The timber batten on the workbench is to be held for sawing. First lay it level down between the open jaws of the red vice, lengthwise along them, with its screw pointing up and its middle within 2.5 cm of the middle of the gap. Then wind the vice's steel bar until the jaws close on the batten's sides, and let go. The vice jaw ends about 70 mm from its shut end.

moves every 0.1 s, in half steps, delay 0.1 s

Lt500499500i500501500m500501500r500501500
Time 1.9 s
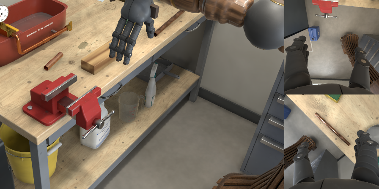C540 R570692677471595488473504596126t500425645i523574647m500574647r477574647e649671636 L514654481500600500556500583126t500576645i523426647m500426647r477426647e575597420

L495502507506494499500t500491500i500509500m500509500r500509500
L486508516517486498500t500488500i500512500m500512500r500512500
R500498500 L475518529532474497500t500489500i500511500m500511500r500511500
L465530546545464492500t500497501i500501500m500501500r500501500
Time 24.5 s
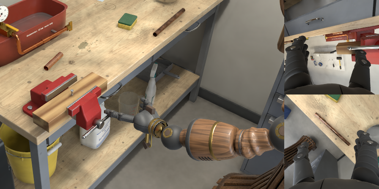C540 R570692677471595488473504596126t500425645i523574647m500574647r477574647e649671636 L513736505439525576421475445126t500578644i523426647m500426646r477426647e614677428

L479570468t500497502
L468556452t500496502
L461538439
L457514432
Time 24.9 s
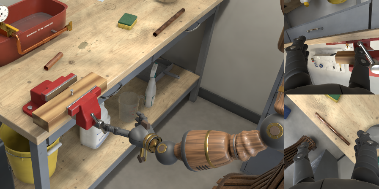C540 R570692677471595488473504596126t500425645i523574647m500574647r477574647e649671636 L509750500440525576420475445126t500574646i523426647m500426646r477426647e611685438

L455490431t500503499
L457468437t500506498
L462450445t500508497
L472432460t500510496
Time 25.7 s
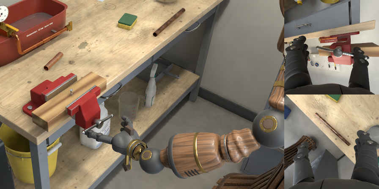C540 R569692677471595488473504596126t500425645i523574647m500574647r477574647e649671636 L498735482440526575420477444126t500574646i523426647m500426646r477426647e602671426

L533448550
L540470558t500502499
L543490563t500498501
L543512563t500495503
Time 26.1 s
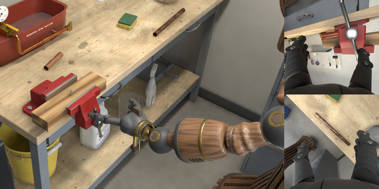C540 R569692677471595488473504596126t500425645i523574647m500574647r477574647e649671636 L504725492440526575420477444126t500585640i523426647m500426646r477426647e603662418

L540532558t500490505
L531552545t500487507
L521568532t500485508
L509578513t500484508
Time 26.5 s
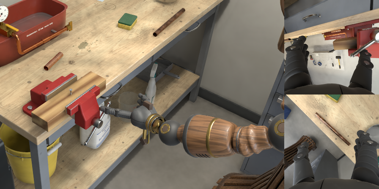C540 R570691677471595488473504596126t500425645i523574647m500574647r477574647e649671636 L511731504439525575421475444126t500586639i523426647m500426646r477426647e611672424

L498580496t500483508
L485576476t500485507
L474568459t500489505
L467550445
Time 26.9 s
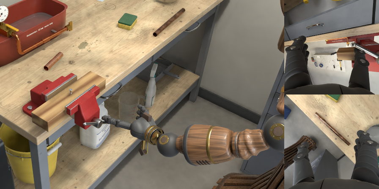C540 R570692677471595488473504596126t500425645i523574647m500574647r477574647e649671636 L511745504439525576421474445126t500572647i523426647m500426646r477426647e613683435

L460530437t500499500
L456508435t500503498
L457486437t500508497
L462464445t500513495
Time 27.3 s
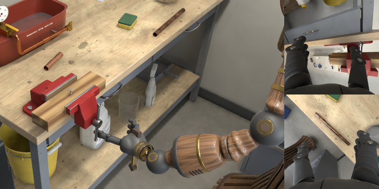C540 R570692677471595488473504596126t500425645i523574647m500574647r477574647e649671636 L503751492440525576420475445117t500561650i523426647m500426646r477426647e605684440

L469444453t500516494
L480430470t500518493
L491422487t500519492
L504422507t500516493
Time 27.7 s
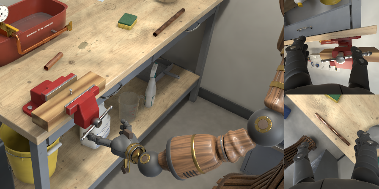C540 R569692677471595488473504596126t500425645i523574647m500574647r477574647e649671636 L496741483440526576420476445124t500568648i523426647m500426646r477426647e601676432

L515430524t500513494
L521448532
L522466534t500503498
L519480528t500499500
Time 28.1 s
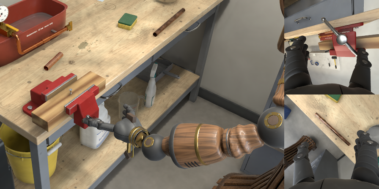C540 R569692677471595488473504596126t500425645i523574647m500574647r477574647e649671636 L499727487440526575420477444126t500584641i523426647m500426646r477426647e602664421

L514488522t500496502
L508494511t500494503
Lt500492504
Lt500490506
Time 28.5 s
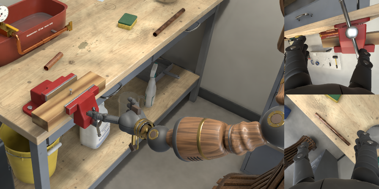C540 R569692677471595488473504596126t500425645i523574647m500574647r477574647e649671636 L501725491439526575420477444126t500586640i523426647m500426646r477426647e603662419

Lt500488506
L504498503t500486507
L500502491t500485507
L499508476t500484507
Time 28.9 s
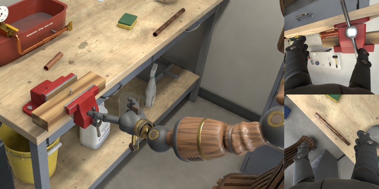C540 R569692677471595488473504596126t500425645i523574647m500574647r477574647e649671636 L501724491439526575421477444126t500583641i523426647m500426646r477426647e603662419

L509514457t500486506
L524514442t500490504
L539510437t500501500
L550504437t500506497
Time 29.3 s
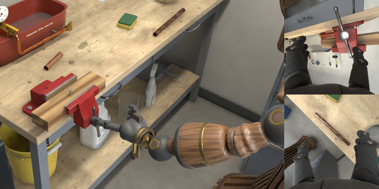C540 R570692677471595488473504596126t500425645i523574647m500574647r477574647e649671636 L503727483440526576420476445125t500569648i523426647m500426646r477426647e603659417

L554500444t500507497
L551496455
L541494467
L529494478
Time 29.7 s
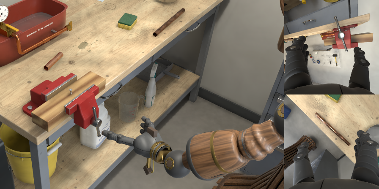C540 R570692677471595488473504596126t500425645i523574647m500574647r477574647e649671636 L515727471440526575420476445126t500574646i523426647m500426646r477426647e603647410

L514496488
hold
hold
hold
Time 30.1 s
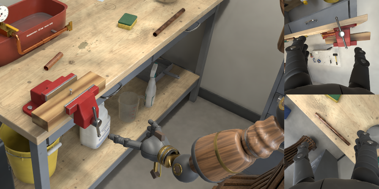C540 R570692677471595488473504596126t500425645i523574647m500574647r477574647e649671636 L518726468440526576420476445126t500575645i523426647m500426646r477426647e603643409

hold
hold
hold
hold
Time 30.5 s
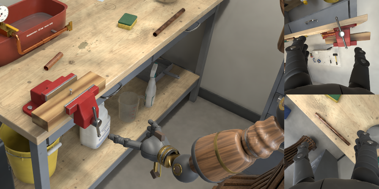C540 R570692677471595488473504596126t500425645i523574647m500574647r477574647e649671636 L518726468440526576420476445126t500575645i523426647m500426646r477426647e603643409

hold
hold
hold
